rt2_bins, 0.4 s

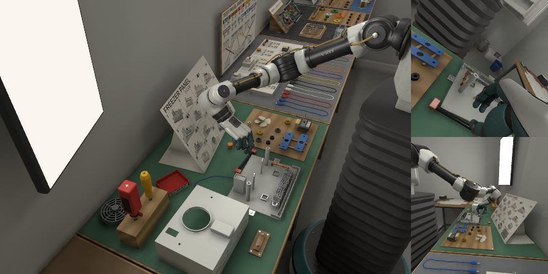R 333 -455 76, -1 13 -99, -13 98 14, 19, tips 15 30 124, 24 64 125, 6 64 125, -10 40 66, -21 39 60. Base. Camera 1110 88 927, -56 -52 -64, -67 75 -3

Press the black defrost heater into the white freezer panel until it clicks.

0 123 127 109 129 128 132 204 128 128 128 128 128 128 128 128 128 128 128 128 128 128 128 128 128 128
